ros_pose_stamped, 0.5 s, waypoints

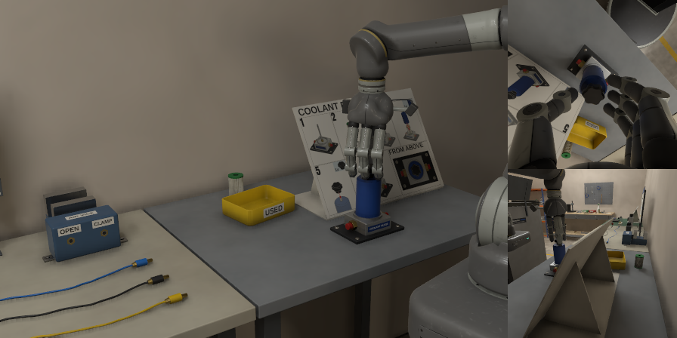R 514 -197 166, 0 0 -100, -44 90 0, 53, tips 0 -38 176, 30 34 178, 0 38 178, -30 33 178. Camera -318 885 607, 72 -62 -31, -66 -75 -3
pose: {position: {x: 0.5142, y: -0.1966, z: 0.1656}, orientation: {x: -0.226, y: 0.974, z: -0.001, w: 0.002}}
gripper: {position: 0.0532}
thumb: {thumb_x: 0.0000, thumb_y: -0.0382, thumb_z: 0.1758}
index: {index_x: 0.0303, index_y: 0.0336, index_z: 0.1776}
middle: {middle_x: 0.0000, middle_y: 0.0384, middle_z: 0.1783}
ring: {ring_x: -0.0303, ring_y: 0.0333, ring_z: 0.1778}

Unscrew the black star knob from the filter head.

pose: {position: {x: 0.5130, y: -0.1971, z: 0.1665}, orientation: {x: 0.262, y: 0.965, z: -0.003, w: 0.003}}
gripper: {position: 0.0515}
thumb: {thumb_x: 0.0000, thumb_y: -0.0397, thumb_z: 0.1755}
index: {index_x: 0.0303, index_y: 0.0357, index_z: 0.1784}
middle: {middle_x: 0.0000, middle_y: 0.0368, middle_z: 0.1781}
ring: {ring_x: -0.0303, ring_y: 0.0358, ring_z: 0.1778}
